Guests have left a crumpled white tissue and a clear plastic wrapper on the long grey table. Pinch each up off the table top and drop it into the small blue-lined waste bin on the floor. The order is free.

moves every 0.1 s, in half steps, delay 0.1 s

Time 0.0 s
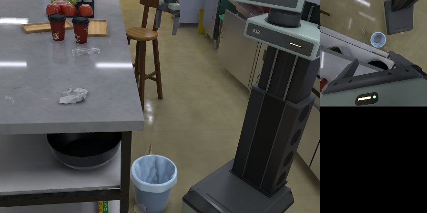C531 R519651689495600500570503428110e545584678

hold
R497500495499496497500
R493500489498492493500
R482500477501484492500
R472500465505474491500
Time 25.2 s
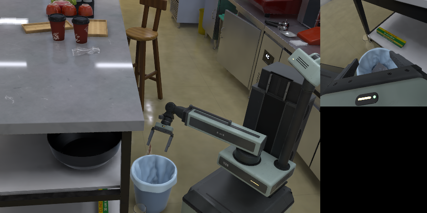C531 R520830667470573439410500543110e560781694

R500482500e499484502
R500476500e499476502
R500470500e499470502
R500464500e499464502
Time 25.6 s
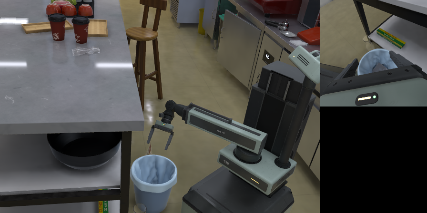C531 R520826667470573439410500543110e560777694

R500458500e499460502
R500452500e501458503
R500446500e501456504
R500444500e502456507
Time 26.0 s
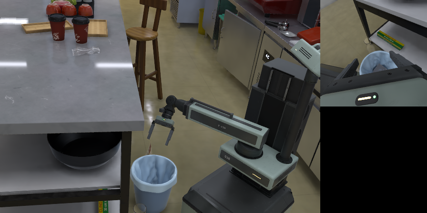C531 R520816667470573438410500543110e560769694

R500446500e501456504
R500448500e499456502
R500448500e499456502
R500450500e499456502
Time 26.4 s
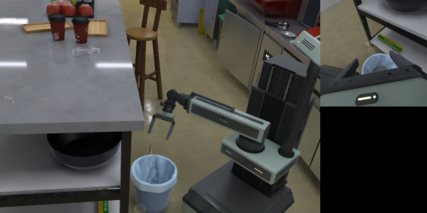C531 R520804667470572437410500543110e560756695

R500448500e499456502
R500448500e499456502
R500448500e499456502
R500450500e499456502
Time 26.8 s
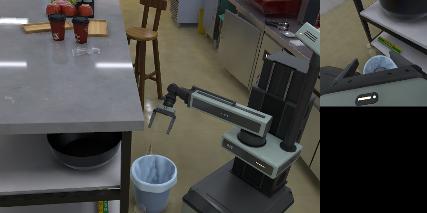C531 R520794667470572437410500543110e560746695

R500450500e499458502
R500450500e500456500
R500450500e500456500
R500450500e499456502
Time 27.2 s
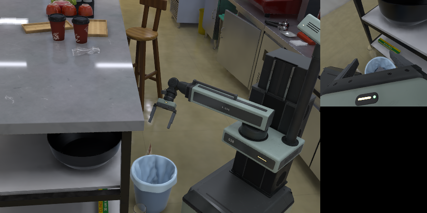C531 R520786667470572437410500543110e560739695

R500448500e499456502
R500446500e499456502
R500450500e500456500
R500450500e498456499
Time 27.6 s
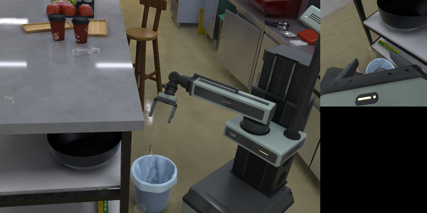C531 R520776667470572437410500543110e560729695

R498450499e500456500
R498450499e500456500
R500450500e500456500
R501450498e502456501
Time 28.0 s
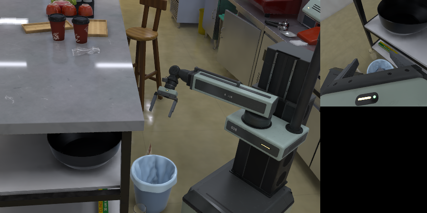C531 R520764667470572437410500543110e560716695

R501448498e501456503
R500448500e499456502
R500448500e499456502
R500450500e499456502
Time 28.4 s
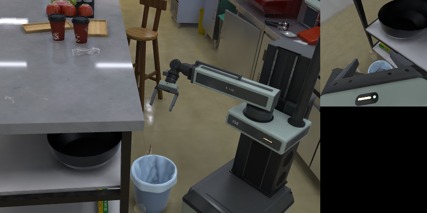C531 R520754667470572437410500543110e560706695

R500450500e499456502
R500450500e499458502
R500450500e499456502
R500448500e499456502
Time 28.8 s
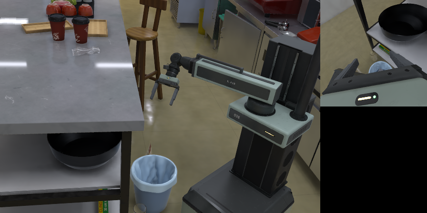C531 R520744667470572437410500543110e560696694

R500450500e499456502
R500452500e500456500
R500456500e499456497
R500462500e497458495
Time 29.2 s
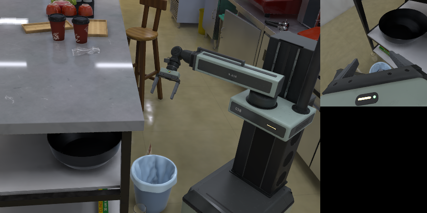C531 R520735667470572438410500543110e560686694

R500472500e497468497
R498480499e498480499
R498488499e500490500
hold
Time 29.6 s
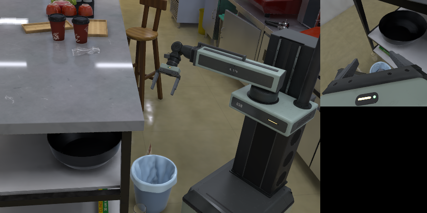C531 R520730667470573439410500543110e560681694

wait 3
R500498500
R500488500e500490500
R500474500e500476500
R500460500e500462500
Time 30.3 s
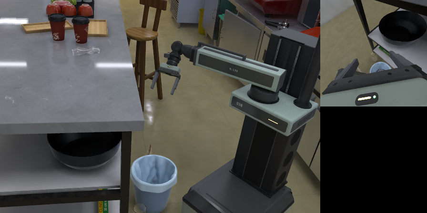C531 R520729667470573439410500543110e560680694

R500450500e501456503
R500442500e502454507
R500444500e503456505
R500446500e501456503
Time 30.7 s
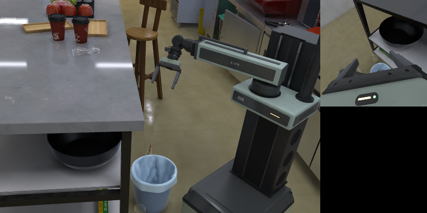C531 R520719667470572438410500543110e560671694

R500448500e501456503
R500450500e501458503
R500450500e500456500
R501450498e500456500
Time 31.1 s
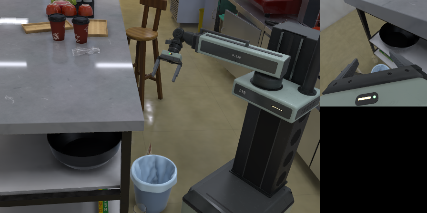C531 R520708667470572437410500543110e560658695

R501450498e500458500
R500452500e500456500
R500462500e497456497
R500476500e497470497
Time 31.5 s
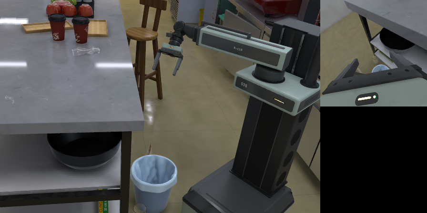C531 R520698667470572438410500543110e560648694

hold
hold
hold
hold
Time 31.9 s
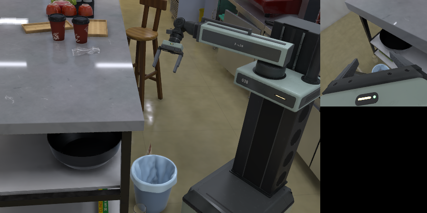C531 R520696667470573439410500543110e560647694

R484490503495502503500
R465478509487506506500
R441464518482512511500
R420452524477516513500
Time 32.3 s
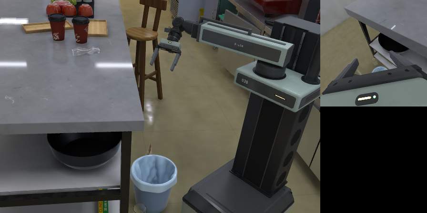C531 R513692669465567434412500548110e556647698

R406448528476518515500
R401450530478520514500
R401462532484520511500
R397476535491520508500
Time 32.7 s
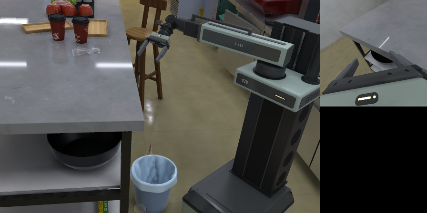C531 R494683675452554431418500558110e548647705

R397488537496522505500
R397494537499524504500
R397498535499522502500
R397500537500522500500
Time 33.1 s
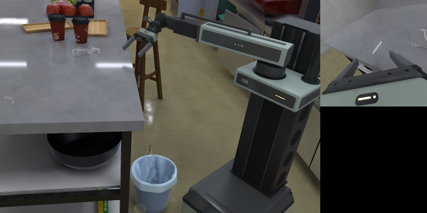C531 R469681683439550439429500571110e531647710

R396500539500522500500
R397498537501522503500
R397500537501522503500
R399500538500522500500
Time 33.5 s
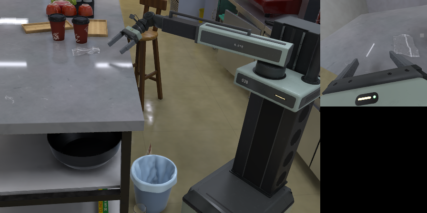C531 R447681692430550449441500581110e514647712

R397502537501524498500
R399508538503522497500
R401514538506522496500
R402520539507522492500
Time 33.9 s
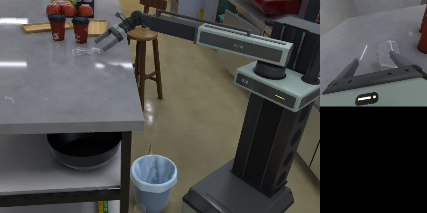C531 R424683700425553461455501589110e497647713

R415520533505520491500
R430514527504516493500
R449508519503512497500
R471504511
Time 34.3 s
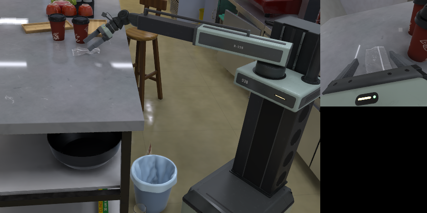C531 R409686706423558471465500594110e482647713

R488500504500504500500
R497500501500502500500
hold
hold
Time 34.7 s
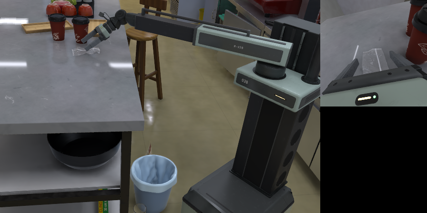C531 R407686706423558473467500594110e481647713

hold
R500504500501500498500
R503510499501500496500
R503512499502500494500
R502512501504500495500
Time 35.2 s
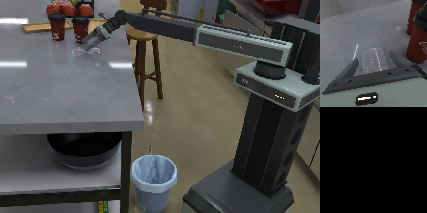C531 R408688706425560473467500594110e480647713

R502512501504500495500
R503512499502500494500
R502512501502500494500
R502512501502500494500
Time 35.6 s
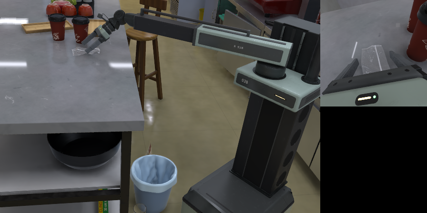C531 R408690706427563474467500594110e479647712

R502512501502500494500
R500512500502500494500
R500512500502500494500
R500512500502500494500
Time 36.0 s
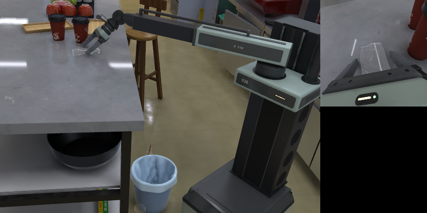C531 R408692706430567475467500594110e477647712

R500512500502500494500
R500500500500500500500
hold
hold
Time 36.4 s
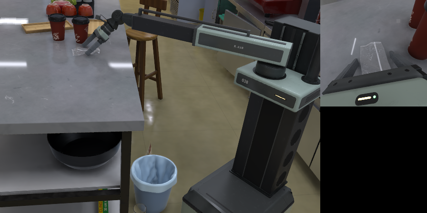C531 R408693706431568476467500594110e477647711

hold
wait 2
R500500500500500500460
R500502500501500498460
R500502500501500498460
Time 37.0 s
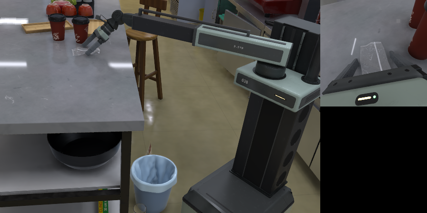C531 R408693706431568476467500594110e477647711

R500502500501500498460
R499502497500500500490
R499502497500500500490
R498502499500500500490
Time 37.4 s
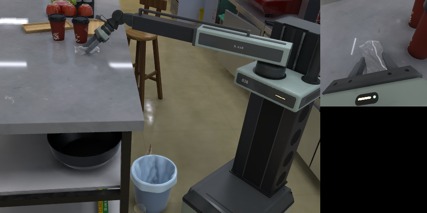C531 R408693706431568476467500594060e477647711

R498502499501500498490
R499502497501500498490
R498502499500500500490
R498502499500500500490
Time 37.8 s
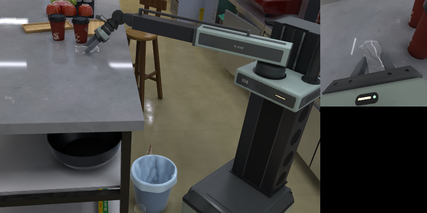C531 R408693706431568476467500594050e477647711

R496502499500500500490
R496502499500500500490
R496502499500500500490
R498502499500500500490
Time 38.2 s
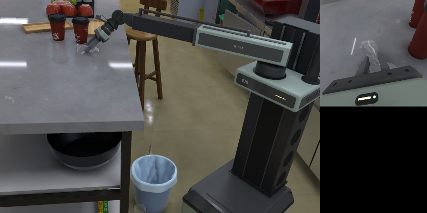C531 R408693706431568476467500594031e477647711

R498502499500500500490
R498502499500500500490
R498502499500500500490
R496502501500500500493
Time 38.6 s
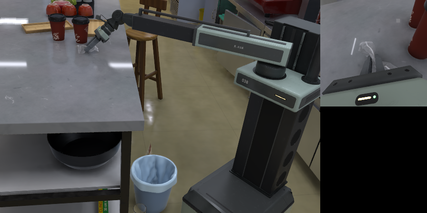C531 R408693706431568476467500594013e477647711

R496502501500500500493
hold
R496502499500500500495
hold
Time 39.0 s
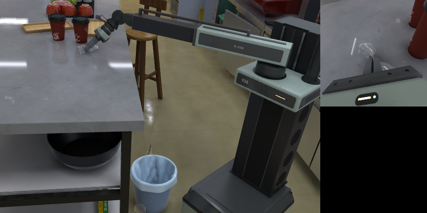C531 R408693706431568476467500594002e477647711

hold
R498496499499500504500
R498488499497500508500
R505470497495498515500
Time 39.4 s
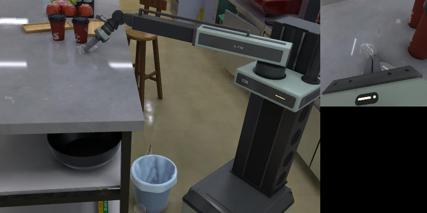C531 R408692706430567475467500594002e477647711

R516454495492496523500
R538446487491492527500
R558442477489488528500
R579456472491484520500
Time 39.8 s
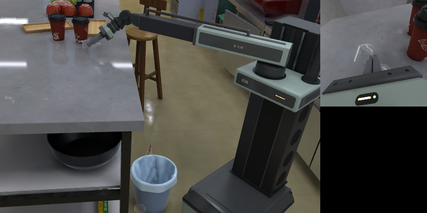C531 R416681703421551467462500592002e491647713

R592476466494482511500
R598490461499480504500
R600498460500478500500
R600500460498478499500
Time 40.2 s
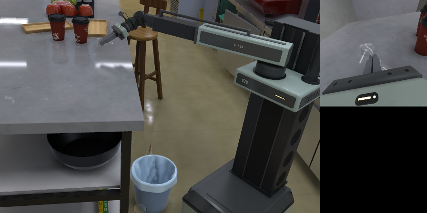C531 R434678697422546457451499587002e505647713

R599502462499478497500
R601502462501478498500
R602502461501478498500
R601502462501478498500
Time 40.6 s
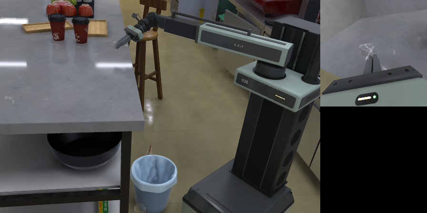C531 R456678689430546446439499579002e522647711

R601502462501476498500
R604502461499476497500
R601502462499478497500
R604502461501478498500
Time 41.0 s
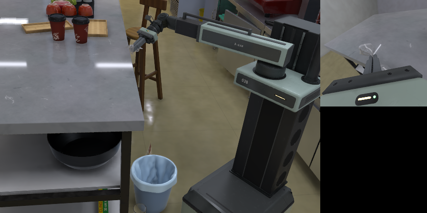C531 R478678681439546435427500568002e537647710

R601504464501478498500
R593522468509480492500
R585544472517482487500
R575558477523484482500
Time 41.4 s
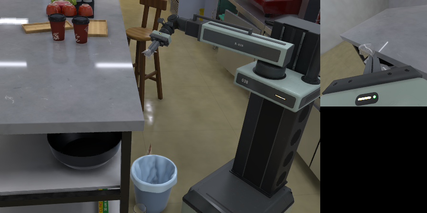C531 R499681674450550430418499557002e551647706

R563564483528486480500
R558560484527486482500
R558550486524488485500
R548532489516490489500
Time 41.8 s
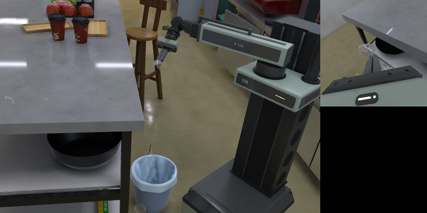C531 R513693669464568436413500549002e556647698

R532516492508492494500
R516506495
R505502497
hold
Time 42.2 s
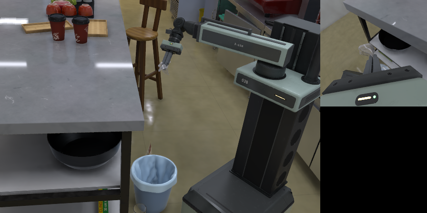C531 R519696668469573439411500545002e560647694

hold
R500500500500500500500
R500504500
R500510500
R500516500e500516500
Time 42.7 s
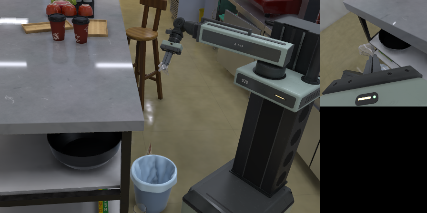C531 R519697668470573439411500545002e560648694

R500522500e500522500
R500528500e500528500
R500534500e500534500
R500542500e501540498
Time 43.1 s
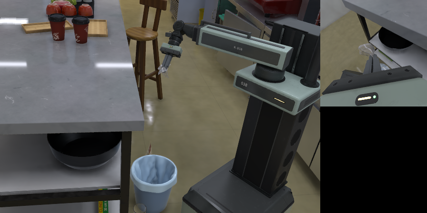C531 R519702668470573439411500545002e560654694

R500548500e499544497
R500552500e497544495
R500556500e497544495
R500556500e497544495
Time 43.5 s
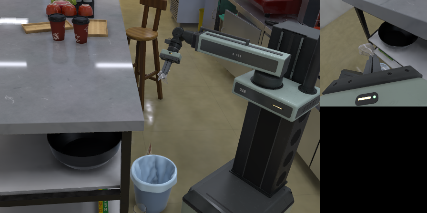C531 R519713668470574440411500545002e559664694

R500550500e499544497
R500548500e500544500
R500550500e499544497
R500552500e499544497
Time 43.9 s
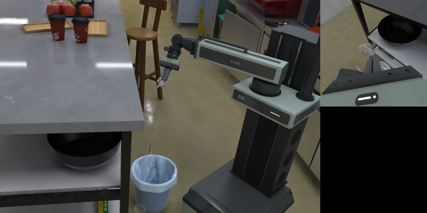C531 R519723668470575440411500545002e559674693

R500550500e501544498
R500550500e500544500
R500550500e500544500
R500550500e501544498
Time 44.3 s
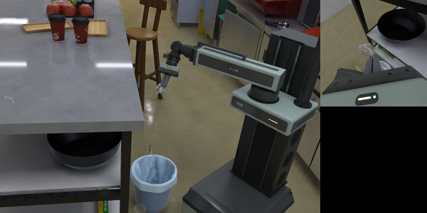C531 R519732668470575440411500545002e559682693

R500550500e501544498
R500552500e499544497
R500550500e500544500
R500550500e500544500
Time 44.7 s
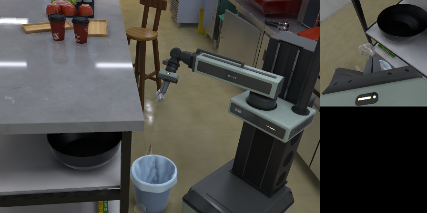C531 R519743668470575441411500545002e559694693

R500550500e501544498
R500552500e499544497
R500552500e499544497
R500552500e501544498
